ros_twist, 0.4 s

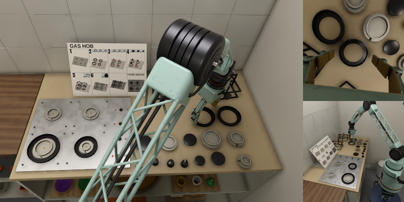R 704 -534 35, 0 0 -100, -64 77 0, 152. Camera 30 -202 1005, 61 -4 -79, -3 -100 3

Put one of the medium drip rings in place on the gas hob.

twist: {linear: {x: 0.000, y: -0.002, z: -0.054}, angular: {x: 0.00, y: 0.00, z: 0.00}}
gripper: {position: 0.126}
